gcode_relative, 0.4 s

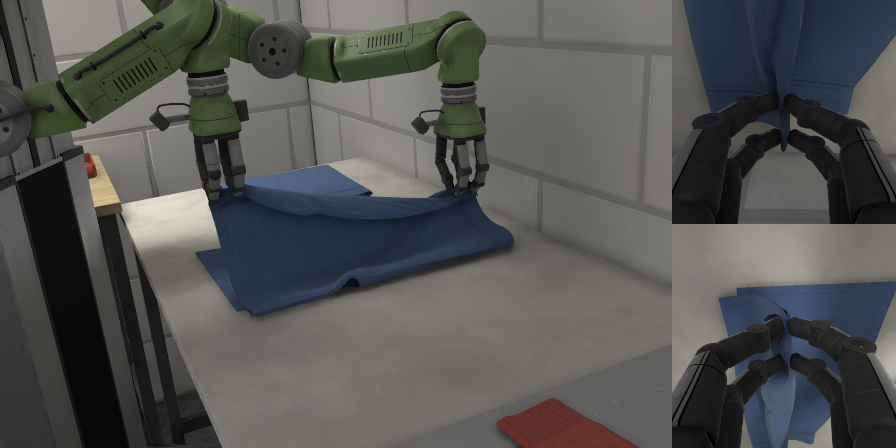R 300 -67 166, 0 0 -100, -57 82 0, 0, tips 18 -5 145, 18 10 145, -18 11 146, -18 -5 145. L 649 165 93, 0 0 -100, -57 82 0, 1, tips 18 6 146, 18 -11 147, -18 -8 147, -18 10 147. Base. Camera 708 -1018 452, -23 92 -33, 97 21 -9

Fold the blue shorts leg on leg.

T1 G91 G1 X-5.8 Y6.9 Z-5.6
T2 G91 G1 X-1.6 Y2.1 Z-2.1 A0.0 B0.0 C0.0 S0.0
